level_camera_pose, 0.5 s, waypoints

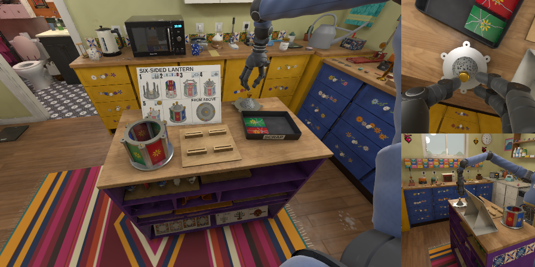R 281 405 826, 0 100 -2, -93 -1 -35, 24, tips 0 -25 174, 15 22 176, -15 22 176. Camera 554, 0 68 73, 100 0 0
R570601456500600498407499465024t500500500i500500500m500500500

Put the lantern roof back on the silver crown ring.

R572604458500600499406500466036t500495503i500506501m500506501
